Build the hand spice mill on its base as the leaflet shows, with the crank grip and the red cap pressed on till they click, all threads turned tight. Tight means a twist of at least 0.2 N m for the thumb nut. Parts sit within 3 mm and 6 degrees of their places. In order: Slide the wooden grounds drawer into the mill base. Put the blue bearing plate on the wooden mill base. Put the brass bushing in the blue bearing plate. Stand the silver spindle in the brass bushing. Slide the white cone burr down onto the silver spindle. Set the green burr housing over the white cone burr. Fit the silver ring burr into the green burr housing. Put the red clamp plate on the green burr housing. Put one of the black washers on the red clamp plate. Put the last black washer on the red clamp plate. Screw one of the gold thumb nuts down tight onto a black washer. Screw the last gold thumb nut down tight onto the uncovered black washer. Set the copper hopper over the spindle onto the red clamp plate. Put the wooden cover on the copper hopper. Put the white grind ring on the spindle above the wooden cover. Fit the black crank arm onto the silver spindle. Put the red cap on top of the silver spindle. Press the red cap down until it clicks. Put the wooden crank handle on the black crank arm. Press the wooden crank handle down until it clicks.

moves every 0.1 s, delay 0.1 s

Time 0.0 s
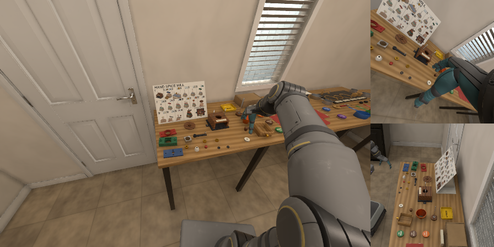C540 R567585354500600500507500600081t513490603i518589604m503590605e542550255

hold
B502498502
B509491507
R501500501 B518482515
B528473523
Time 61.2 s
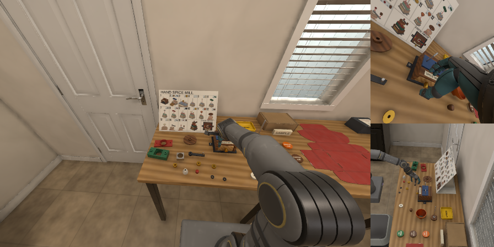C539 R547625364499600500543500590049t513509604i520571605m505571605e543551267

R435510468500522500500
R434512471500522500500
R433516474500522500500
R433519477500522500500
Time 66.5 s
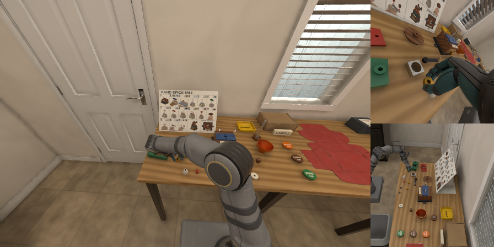C539 R493640352500600500587500549018t512522604i520551605m506553605e526562291

R555454528500490500500t502511497i499493498
R559458530500489499500t502513497m500495498
R561462531501489499500t502514497i499492498m499494498
R563466531501489499500i499492497
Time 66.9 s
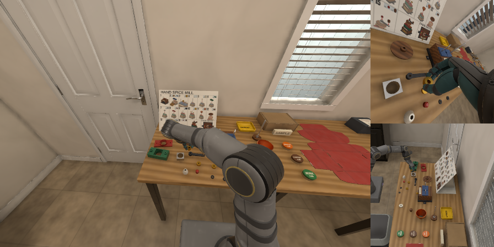C539 R509626360500600500581501558017t512522604i520551606m506553605e534556283

R565470532501490500500t502511497i499493497m500495498
R566474533500490500500t501509498i499494498m500497499
R567478534500490500500
R568483535500489500500
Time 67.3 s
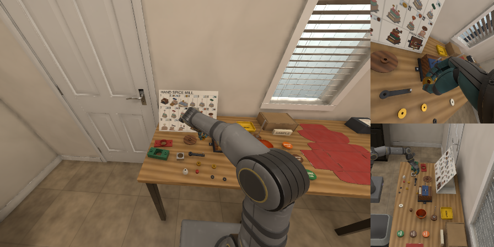C539 R528617370499600500575500567017t512522605i521551605m505553605e539554279

R569489535500489500500
R569498534501489500500
R567508533501489500500e523509519
R560523530501490499500
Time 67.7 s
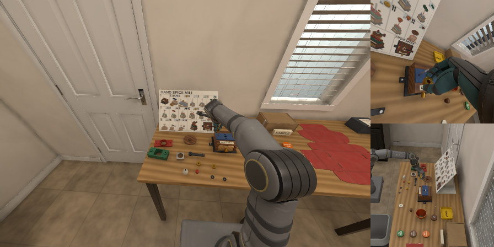C539 R548614380499600500566501575017t512522605i521551605m505553605e544555281

R551536526501490499500t502512497i498493498m500495498
R536543518501491500500t502513496i498492497
R522542511500493500500t502514496
R511531505500495500500
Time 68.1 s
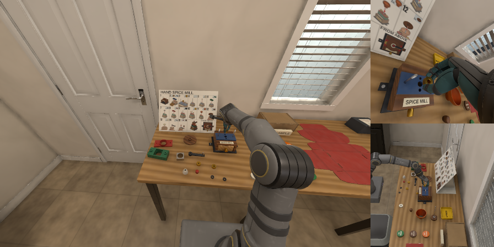C539 R561624387500600500559500581017t512523604i520551605m505553605e548559287

Rt502511497i499493498
Rt502509498i499494498m500496498
hold
hold
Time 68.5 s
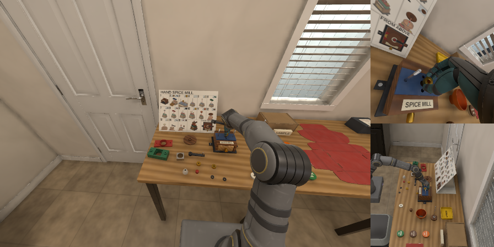C539 R562630388500600500556500583017t512522604i521551605m505553605e549560290

Rm500497499
hold
hold
hold
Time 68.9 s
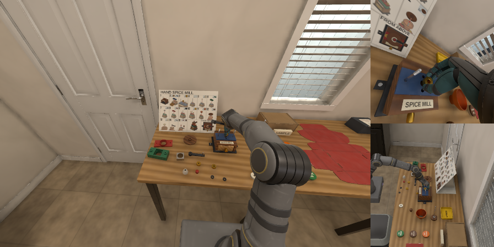C539 R562630388500600500556500583017t512522605i521551605m505553605e549560290

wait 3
R500502500501500501500
R500504501502500502500
R501506501
R501506501
R501506500
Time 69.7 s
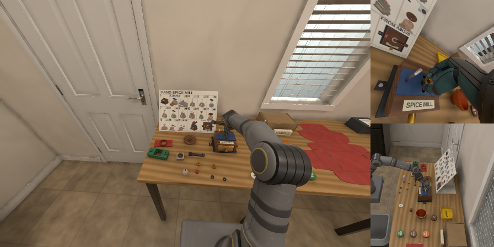C539 R565631389499600501556500583017t512522605i521551605m505553605e552560290

R500506500
R500507500
R500507500
R500506500
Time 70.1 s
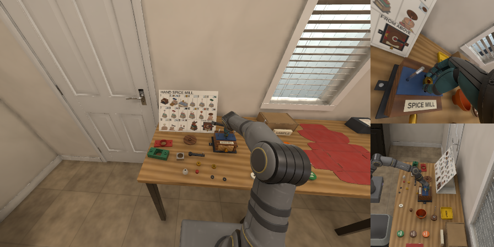C539 R562633388498600502556500583017t512522605i521551605m505553605e550560290

hold
hold
Rt501511497i498492497
R501500500t501512497m500496498
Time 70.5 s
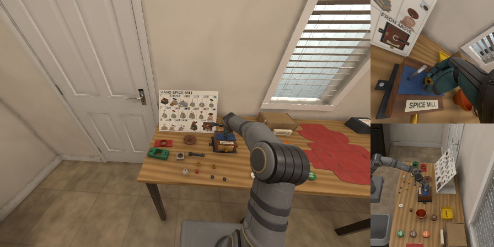C539 R562634388498600502556500583017t512522604i520551605m505553605e550561291

hold
Rt502512497
hold
hold
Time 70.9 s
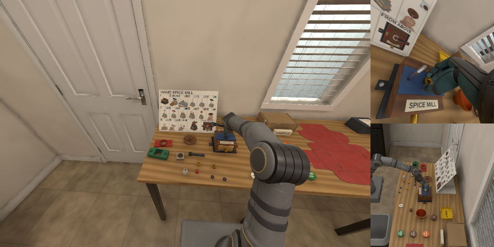C539 R565634389498600502556500583017t512522604i520551605m505553604e552561291

hold
Rt501507499i499495499m500498500
R500500500t500501500i500499500m500499500
Rt500499500i500501500m500501500
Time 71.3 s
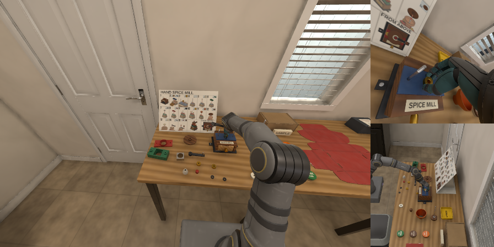C539 R565634389498600502556500583018t513522605i520551606m505553605e552561291

Rt500498500i500501500m500501500
Rt500498500i500502500m500502500
Rt500497500i500503500m500503500
Rt500492500i500511500m500508500
Rt500491500m500508500
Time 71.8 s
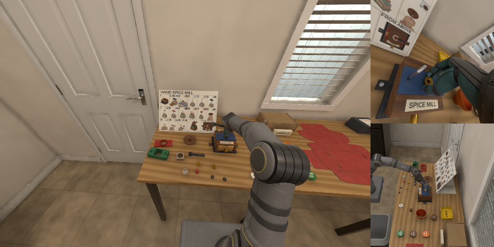C539 R562634388498600502556500583022t512520605i520554606m505556605e550561290

Rt501492500
Rt501495499
Rt500498499
Rt500502500
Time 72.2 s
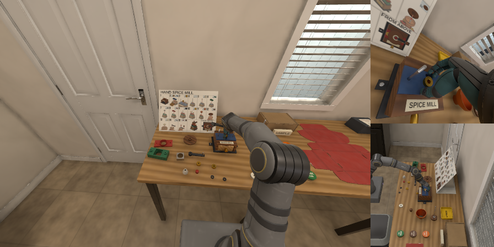C539 R562634388498600502556500583040t513511604i520563606m505563605e550561290

R501496500t500504500
R501487500t500504501
R501474500500499500500
R500461500500498499500
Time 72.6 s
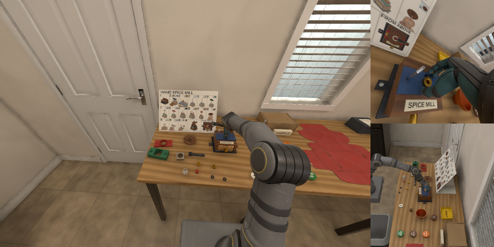C539 R562633388498600502556500583037t513514604i520564606m505563605e550560290

R500451500500497499500
R500448500499497499500
R500450500499497499500
R501459500499497499500
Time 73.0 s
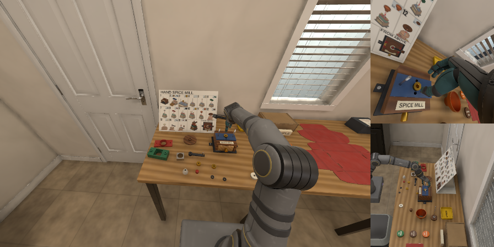C539 R562619388499600501554499584036t513515605i520564606m505563605e549559287

R501470500499498499500
hold
R500491500
hold
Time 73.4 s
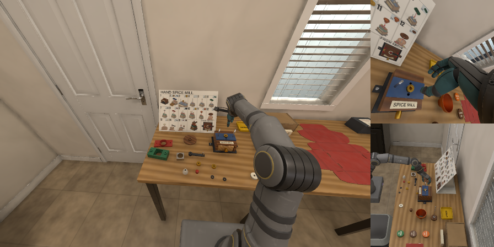C539 R562610388500600500552500585036t513515605i520564606m505563605e549558286

hold
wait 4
Rt499495501i498507501m499492496
Rt500486501i496516501m499482485
Rt500479499i496521499m500476469
